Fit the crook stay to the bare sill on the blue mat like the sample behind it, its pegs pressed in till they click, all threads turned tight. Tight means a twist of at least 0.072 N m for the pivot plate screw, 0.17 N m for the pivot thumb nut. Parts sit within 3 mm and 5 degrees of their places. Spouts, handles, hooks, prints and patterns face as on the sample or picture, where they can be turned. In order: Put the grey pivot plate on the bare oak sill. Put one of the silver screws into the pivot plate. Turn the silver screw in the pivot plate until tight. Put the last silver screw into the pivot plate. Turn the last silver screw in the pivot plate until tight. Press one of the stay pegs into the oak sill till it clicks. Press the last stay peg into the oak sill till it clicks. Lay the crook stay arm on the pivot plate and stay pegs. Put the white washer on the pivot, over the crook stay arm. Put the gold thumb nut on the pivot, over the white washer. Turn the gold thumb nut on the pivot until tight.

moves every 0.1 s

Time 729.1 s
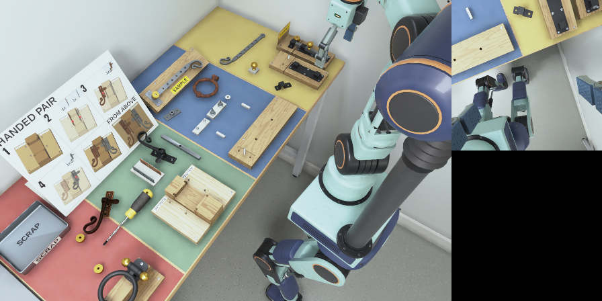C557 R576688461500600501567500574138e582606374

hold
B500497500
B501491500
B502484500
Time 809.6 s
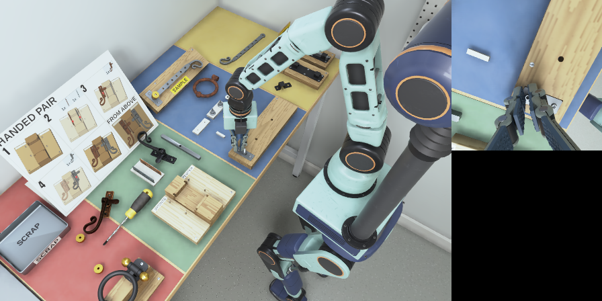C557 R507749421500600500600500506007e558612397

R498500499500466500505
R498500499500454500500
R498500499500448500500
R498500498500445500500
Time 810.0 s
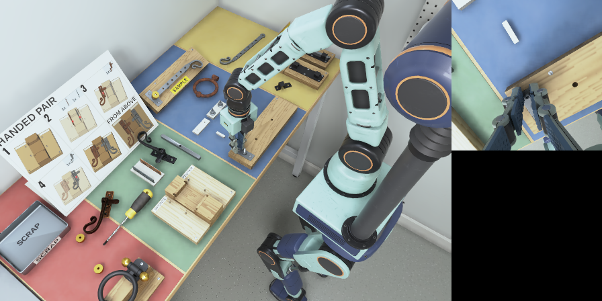C557 R506749421500600500572500569012e558612399

R498500498500444500500
R499500497499444500500
R499500497499445500500
R500500498500452500500
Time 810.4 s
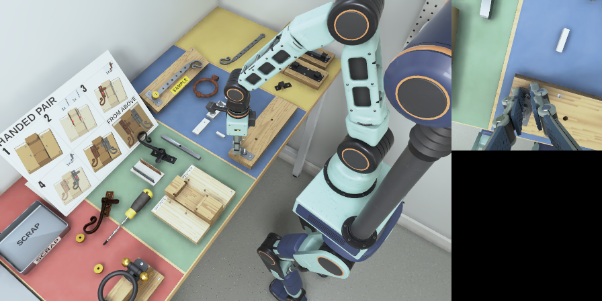C557 R505749419500600500499500600013e559612402

R500500498500465500487
R500500500500494500500
R500500502500524500500
R500500502500544500500
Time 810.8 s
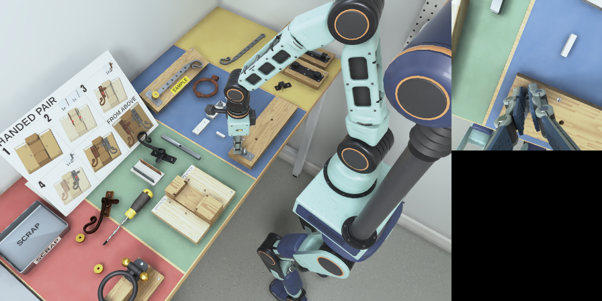C557 R505749420500600500503500600008e560612402

R501500503500553500500
R501500502500555500500
R502500502501555499500
R502500502501556499500
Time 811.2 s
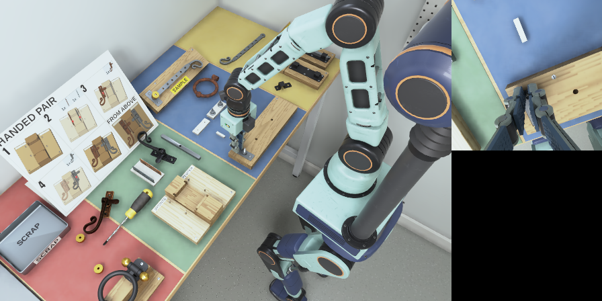C557 R506749421500600500576500565007e558612399

R503500501500555500500
R503500501500548500500
R502500500500536500510
R500500500500506500505
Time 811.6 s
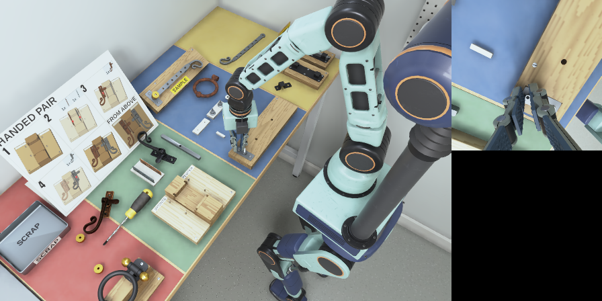C557 R507749421499600500599501511015e558612397

R499500499500475500500
R498501499500456500500
R498500499500448500500
R498500499500445500500
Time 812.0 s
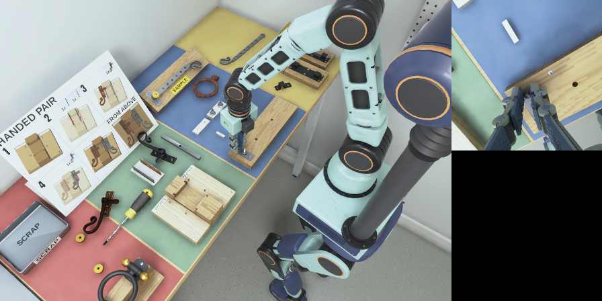C557 R506749420500600500572500569013e558612399

R498500498500445500500
R498500497500443500500
R499500497500446500500
R500500498500452500500
